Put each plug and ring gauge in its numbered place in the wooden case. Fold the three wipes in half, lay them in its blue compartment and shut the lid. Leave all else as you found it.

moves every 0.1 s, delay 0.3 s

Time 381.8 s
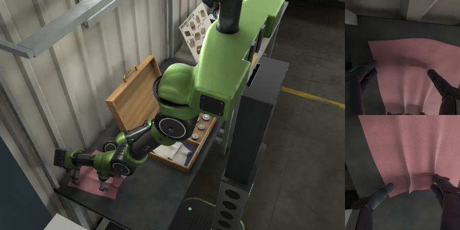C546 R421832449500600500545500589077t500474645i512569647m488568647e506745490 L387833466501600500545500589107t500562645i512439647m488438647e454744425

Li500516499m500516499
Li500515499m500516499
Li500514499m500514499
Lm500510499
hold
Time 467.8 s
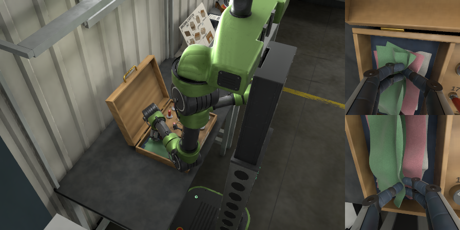C546 R514830501487598484543521588000t500493644i512508646m488507644e609748533 L477830520493599485545517588000t500508644i512495642m488496642e512759437

hold
Ri500504500
hold
hold
hold
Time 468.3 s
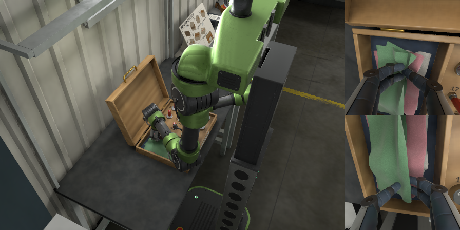C546 R514830501487598484543520588015t500488646i512520647m488520646e609748533 L477830520492599485545517588000t500508644i512495642m488496642e512759437

hold
Lt500512501i500494504m500494504
hold
Lt500512501
Lt500508501m500496503
Li500498501
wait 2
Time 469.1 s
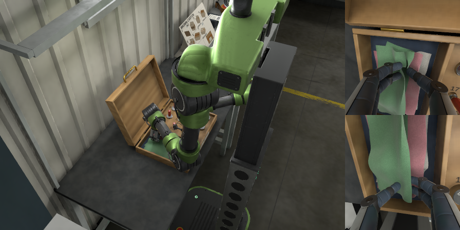C546 R514830501487598484543520588016t500488646i512521647m488521647e609748533 L477830520493599485545517588010t500518645i512491646m488491645e512759437

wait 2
R501499500 L501499499
R501498500501501500500 L501498499501500500500
R501495501502501500500 L501495500502500499500
R501493501503501499500 L501493501503500498500
R502492502504501499500 L502492503504500498500
R503493504504501498500 L503493504504500498500
